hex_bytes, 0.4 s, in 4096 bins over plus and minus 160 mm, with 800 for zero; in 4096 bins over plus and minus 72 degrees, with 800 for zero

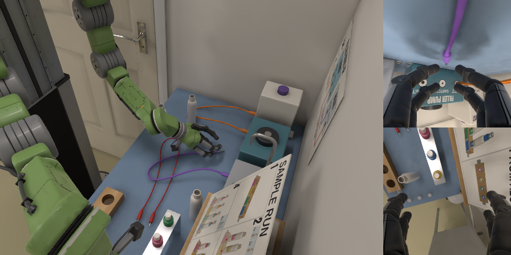R -116 590 158, 6 100 1, 80 -4 -60, 126, tips 18 -74 147, 18 74 147, -18 74 147, -18 -74 147. L 108 817 717, 79 60 15, -19 0 98, 24, tips 18 20 147, 18 -20 146, -18 -20 147, -18 21 147. Base. Camera 867, 2 71 70, 100 -3 0

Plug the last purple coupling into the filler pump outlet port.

8008008008008008000008008008008008008008008008008008008008B17F18847FB80C805CF0800800800800800800800800800800800800800800800
